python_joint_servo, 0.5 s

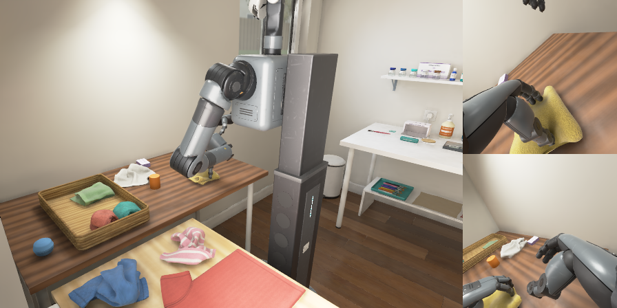R joints 9 66 -30 113 103 -33 12, 495 -160 927, -21 75 -63, 96 27 0, 50, tips 17 14 124, 27 80 125, 6 81 125, -16 81 121. L joints 12 28 -71 104 -17 -68 76, 405 1 768, 1 0 -100, -99 11 -1, 71, tips 16 -6 126, 28 -91 126, 6 -95 125, -17 -93 121. Torso joints 722. Base. Camera -560 910 1378, 61 -70 -36, -75 -66 2
right.servo_j([0.153, 1.152, -0.519, 1.977, 1.800, -0.568, 0.210])
right.gripper.move(0.050)
right.move_thumb(0.017, 0.014, 0.124)
right.move_index(0.027, 0.080, 0.125)
right.move_middle(0.006, 0.081, 0.125)
right.move_ring(-0.016, 0.081, 0.121)
left.servo_j([0.204, 0.495, -1.233, 1.819, -0.289, -1.193, 1.331])
left.gripper.move(0.071)
left.move_thumb(0.016, -0.006, 0.126)
left.move_index(0.028, -0.091, 0.126)
left.move_middle(0.006, -0.095, 0.125)
left.move_ring(-0.017, -0.093, 0.121)
torso.move(0.722)
base.move(0.000, 0.000, 0.000)

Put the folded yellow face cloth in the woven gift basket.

right.servo_j([0.154, 1.152, -0.519, 1.977, 1.800, -0.569, 0.211])
right.move_index(0.027, 0.081, 0.125)
right.move_middle(0.006, 0.081, 0.124)
left.servo_j([0.186, 0.504, -1.241, 1.832, -0.303, -1.197, 1.336])
left.gripper.move(0.060)
left.move_thumb(0.017, -0.012, 0.125)
left.move_index(0.027, -0.086, 0.126)
left.move_middle(0.006, -0.091, 0.124)
left.move_ring(-0.017, -0.089, 0.121)
